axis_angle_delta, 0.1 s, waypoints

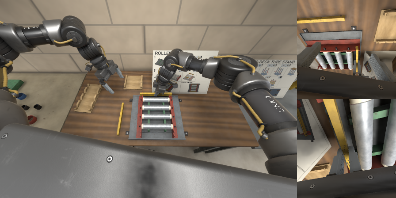R 547 39 70, -4 25 -97, -98 -17 0, 12. L 481 265 202, -5 -34 -94, 99 -14 0, 110. Base. Head 10 57. Camera 120 13 663, 53 10 -84, 18 -98 0

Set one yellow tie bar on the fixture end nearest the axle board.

right position: 0.1 -0.2 -0.1; rotation: 0.77 -0.54 -0.34 0.2; gripper: 0.0
left position: 0.0 -0.1 0.1; rotation: 0.18 -0.13 -0.98 0.8
base: 0.0 0.0 0.0
head: -0.5 -0.4
